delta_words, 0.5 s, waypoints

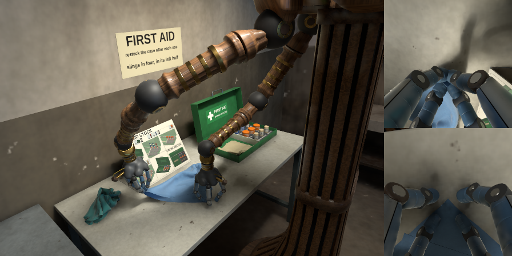R 48 859 1076, 3 100 -4, -100 4 7, 44, tips 0 -32 179, 32 0 178, 0 31 178, -32 0 178. L -286 784 1082, 18 98 7, -98 18 -5, 0, tips 0 9 180, 11 1 181, 0 -10 179, -10 -1 178. Base. Camera 1678, -2 40 92, 100 5 0

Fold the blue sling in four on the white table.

R left 1 down 3 away 2 ccw 1 close 11t500507500i495500500m500495501r506500500 L right 1 tipaway 0t500475483i462499473m499533475r532501477 B500499500
